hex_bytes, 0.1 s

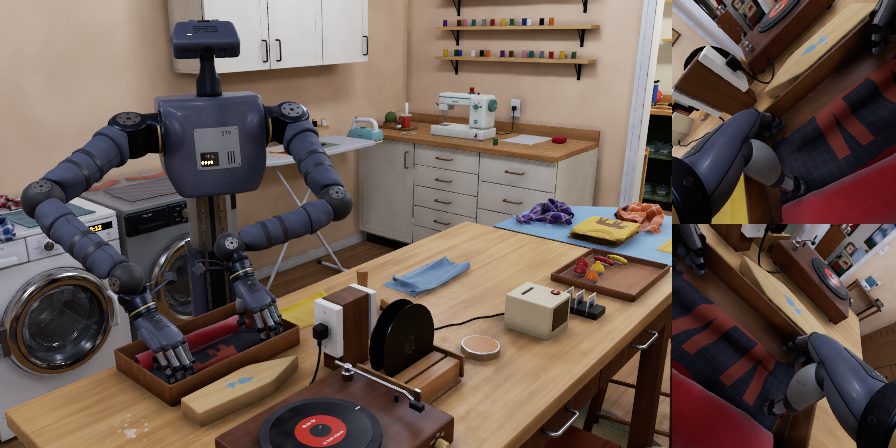R -363 709 1210, 0 100 0, 81 0 -58, 84, tips 15 -3 125, 21 96 125, 4 96 125, -13 96 122, -27 97 106. L -209 710 1374, 0 100 0, -67 1 74, 90, tips 15 6 124, 21 -99 126, 4 -99 125, -13 -100 122, -28 -100 105. Base. Camera 734, -1 30 95, 100 2 0

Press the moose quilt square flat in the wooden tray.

7FF8017EE8008008004BF7FF8468008007B28008007B28008007B88007FF7BD80F7FE8047E78008008003D27FF7B480080084680080084E80080084E8007FF826813800800800
